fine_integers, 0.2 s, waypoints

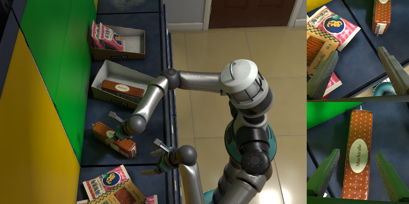R 552 -48 1294, 47 -33 -82, -57 -82 0, 67. L 404 120 1353, 58 -27 -77, -42 -91 0, 75. Camera 358 757 2643, 2 -58 -81, -100 2 -3
55188,-4839,129400,27077,-8484,8556,6705,40416,12006,135318,27584,-6078,9990,7500

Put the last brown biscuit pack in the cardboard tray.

56497,-5692,124848,27178,-8238,8663,6705,40427,11935,135338,27555,-6246,9846,7499
